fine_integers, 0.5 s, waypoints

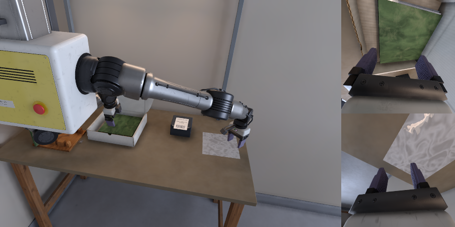R 372 -738 83, 0 0 -100, 69 72 0, 56. L 384 -75 127, 32 -1 -95, 95 -2 32, 94. Base. Camera -574 -512 792, 84 11 -53, 16 -99 5
37228,-73785,8294,11655,29174,69,5616,38362,-7533,12697,20675,20201,3278,9400,0,0,0

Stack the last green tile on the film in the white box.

37176,-73948,1259,11520,29212,-37,5616,38352,-7521,12648,20677,20202,3278,9400,0,0,0
